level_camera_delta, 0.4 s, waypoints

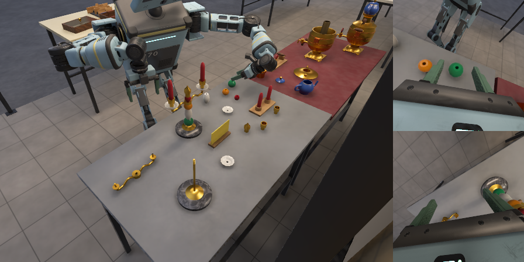R -228 605 886, -1 100 0, 88 1 48, 110. L 228 725 1253, -68 60 41, 52 0 86, 67. Base. Camera 1565, 0 68 73, 100 0 0

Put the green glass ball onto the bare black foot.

R500500500 L481561512500499499500
